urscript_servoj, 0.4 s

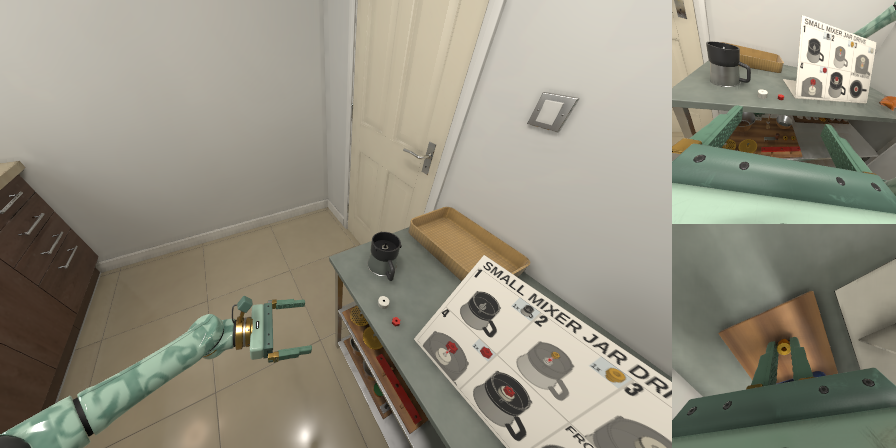R joints 68 81 -120 67 -78 45 -56, 264 -651 35, 0 0 -100, -33 94 0, 18. L joints 14 40 -43 90 144 -46 88, 399 101 110, 27 -94 -20, -96 -28 1, 110. Torso joints 423. Base. Head 3 40. Camera 125 4 670, 76 4 -64, 5 -100 0
servoj([1.1887, 1.4183, -2.0867, 1.1682, -1.3549, 0.7927, -0.9789]) # right
rq_move(213) # right
servoj([0.2450, 0.7065, -0.7590, 1.5737, 2.5095, -0.8013, 1.5402]) # left
rq_move(0) # left
set_torso([0.423])
set_base([0.000, 0.000, 0.0000])
set_head([0.0537, 0.6986])

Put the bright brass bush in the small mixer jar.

servoj([1.1849, 1.4166, -2.0860, 1.1631, -1.3479, 0.7921, -0.9855]) # right
rq_move(255) # right
set_base([0.000, 0.000, 0.0003])
set_head([0.0555, 0.6989])
